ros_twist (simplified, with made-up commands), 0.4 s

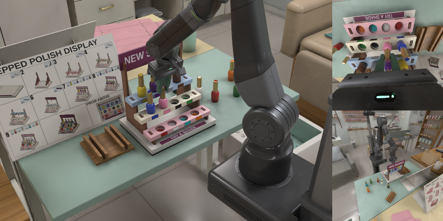R 483 16 181, 23 -3 -97, 12 99 0, 17. Base. Camera -408 765 921, 62 -53 -58, -67 -74 -3

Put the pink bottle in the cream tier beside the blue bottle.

twist: {linear: {x: 0.001, y: 0.000, z: -0.001}, angular: {x: 0.00, y: 0.00, z: 0.00}}
gripper: {position: 0.033}
cmd_vel: {linear: {x: 0.000, y: 0.000}, angular: {z: 0.000}}
